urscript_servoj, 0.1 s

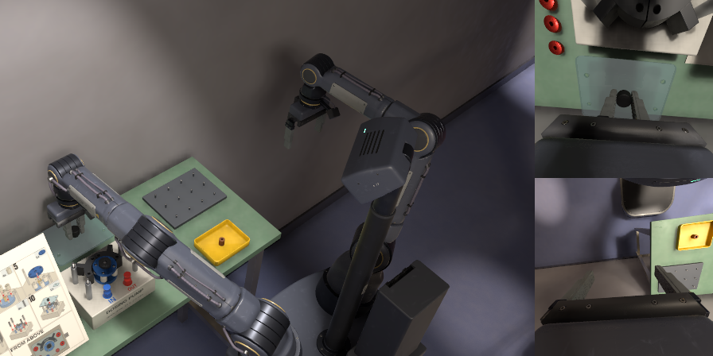R joints -27 5 -15 84 -18 95 11, 396 -243 256, 0 0 -100, 0 100 0, 110. L joints 17 45 16 51 -31 84 -1, 601 363 77, 0 -1 -100, -3 100 -1, 25. Torso joints 433. Base. Camera -464 889 1479, 46 -54 -71, -67 -73 12
servoj([-0.4712, 0.0955, -0.2617, 1.4678, -0.3194, 1.6530, 0.1964]) # right
rq_move(0) # right
servoj([0.2983, 0.7890, 0.2847, 0.8832, -0.5448, 1.4710, -0.0137]) # left
rq_move(198) # left
set_torso([0.433])
set_base([0.000, 0.000, 0.0000])

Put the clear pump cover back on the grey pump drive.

servoj([0.2503, 0.7638, 0.2804, 0.7580, -0.5365, 1.6159, -0.0431]) # left
rq_move(254) # left
set_base([0.000, 0.000, -0.0003])
